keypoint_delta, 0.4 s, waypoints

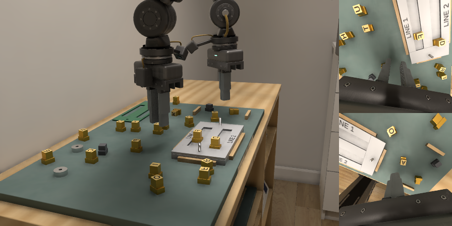R 141 214 890, 3 100 -1, -33 2 94, 0. L -28 220 713, 0 100 0, 62 0 -78, 23. Base. Camera 307, -1 28 96, 100 3 0

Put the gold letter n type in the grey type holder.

R544510581485501473499500532 L500500500 B500500500
